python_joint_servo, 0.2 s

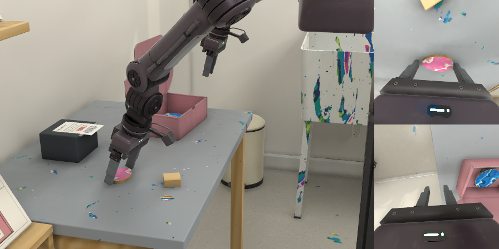R joints 81 56 -101 113 -66 -24 142, 463 -220 126, 26 0 -97, 0 100 0, 35. L joints 72 65 -113 91 -30 -15 106, 504 366 16, 37 -3 -93, 8 100 0, 89. Torso joints 810. Base. Camera -66 1453 576, 32 -88 -34, -94 -34 -2
right.servo_j([1.414, 0.981, -1.757, 1.965, -1.144, -0.411, 2.484])
right.gripper.move(0.035)
left.servo_j([1.265, 1.141, -1.968, 1.593, -0.523, -0.255, 1.842])
left.gripper.move(0.089)
torso.move(0.810)
base.move(0.000, 0.000, 0.000)

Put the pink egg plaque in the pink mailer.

left.servo_j([1.265, 1.140, -1.967, 1.593, -0.525, -0.255, 1.843])
left.gripper.move(0.076)
